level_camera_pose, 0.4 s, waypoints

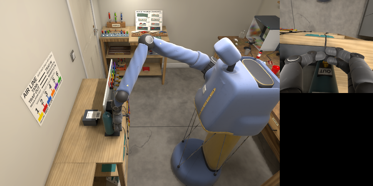R -166 1156 829, -2 100 0, 3 0 -100, 1, tips 0 -14 160, 15 7 161, -15 13 162. Base. Camera 2076, 0 69 73, 100 0 0
R458789457498600500503500400001t500500500i500500500m500500500 B500500500

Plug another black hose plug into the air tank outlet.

R458789457498600500503500400000t500520486i500484489m500481489
